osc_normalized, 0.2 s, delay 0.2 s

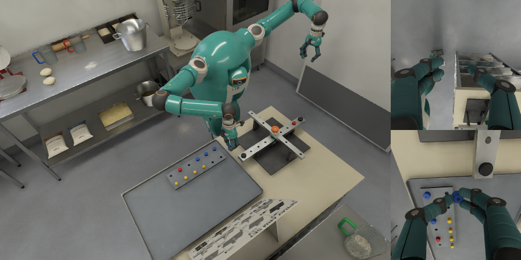R 405 -364 120, 4 -1 -100, 99 -13 4, 8, tips 0 -12 143, 12 13 145, -12 13 145. L 340 369 221, 1 0 -100, 99 -14 1, 40, tips 0 29 146, 12 -29 146, -12 -28 146. Base. Camera 892 -880 1099, -53 36 -76, 65 75 -10

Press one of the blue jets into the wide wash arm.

[0.153, 0.245, 0.036, -0.010, -0.012, -0.001, 1.00, 0.000, 0.000, 0.000, 0.000, 0.000, 0.000, 0.000, 0.000, 0.000, 0.000, 0.000, 0.000, 0.000, 0.000, 0.000, 0.36, 0.000, 0.000, 0.000, 0.000, 0.000, 0.000, 0.000, 0.000, 0.000, 0.000, 0.000, 0.000]
